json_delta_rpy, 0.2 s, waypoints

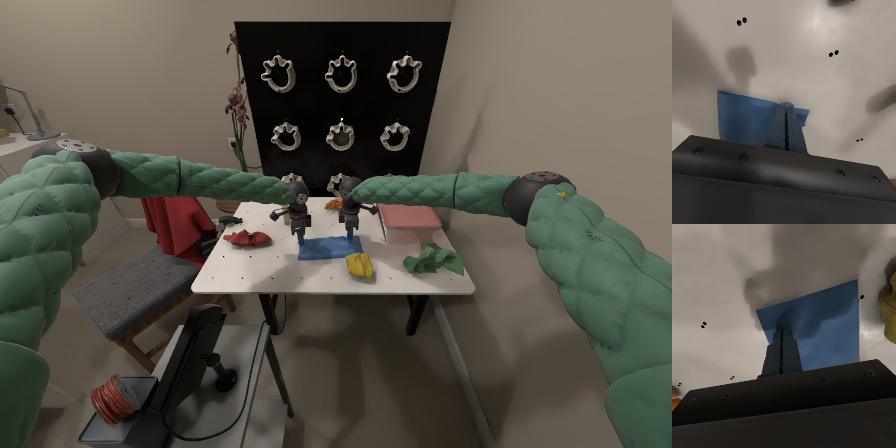R 897 -24 21, 0 0 -100, -100 -9 0, 1. L 862 164 22, 0 0 -100, 100 9 0, 2. Base. Head 2 36. Camera 154 5 636, 80 3 -60, 4 -100 0

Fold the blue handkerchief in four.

{"right": {"position": {"x": 5.5, "y": -6.2, "z": -1.8}, "grip": 0.00}, "left": {"position": {"x": 2.2, "y": -0.3, "z": -4.9}, "rotation": {"roll": 0.3, "pitch": 0.2, "yaw": 0.0}}, "base": {"forward": -0.2, "left": 0.5, "turn_left": 0.0}, "head": {"pan": -0.8, "tilt": -0.9}}
